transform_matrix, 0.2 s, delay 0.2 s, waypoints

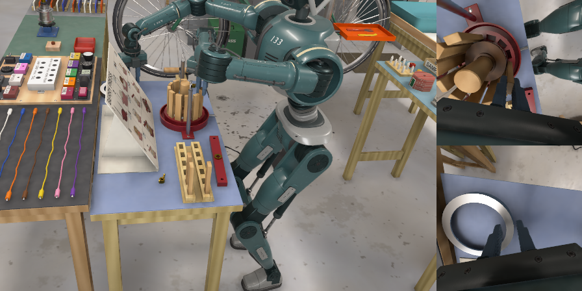R 564 -340 45, 0 0 -100, -95 -32 0, 28. L 325 -68 139, 0 0 -100, -86 52 0, 11. Base. Camera 598 1235 872, -22 -78 -59, -98 20 9
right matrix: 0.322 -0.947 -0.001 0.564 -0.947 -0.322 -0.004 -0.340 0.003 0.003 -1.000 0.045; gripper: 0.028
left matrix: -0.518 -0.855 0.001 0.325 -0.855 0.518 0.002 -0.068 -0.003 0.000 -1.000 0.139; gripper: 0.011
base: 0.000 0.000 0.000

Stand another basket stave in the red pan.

right matrix: 0.322 -0.947 -0.001 0.564 -0.947 -0.322 -0.004 -0.340 0.003 0.002 -1.000 0.045
left matrix: -0.505 -0.863 -0.001 0.325 -0.863 0.505 0.003 -0.069 -0.002 0.002 -1.000 0.127; gripper: 0.000
